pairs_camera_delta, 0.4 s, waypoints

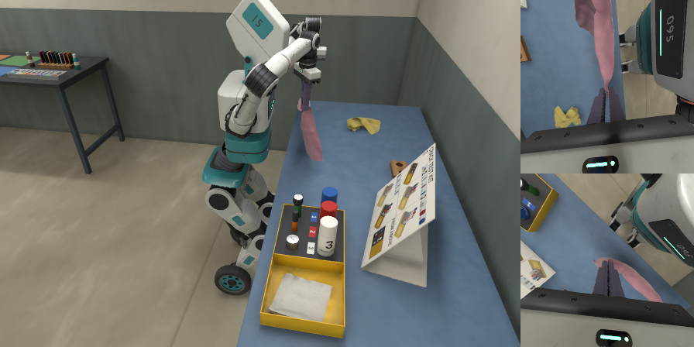R 177 -266 1407, 2 80 60, -38 -55 74, 2. L 220 -400 1600, 1 84 54, -98 -9 15, 9. Base. Camera 888, -1 -82 -57

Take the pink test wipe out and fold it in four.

R: position x=+125 y=+84 z=+28 rotation rx=-1.9 ry=-8.3 rz=-11.2 grip=+2 | L: position x=+126 y=+83 z=+31 rotation rx=-0.6 ry=+2.3 rz=-3.2 grip=-4 | base forward=+0 left=+0 turn_left=+0.0
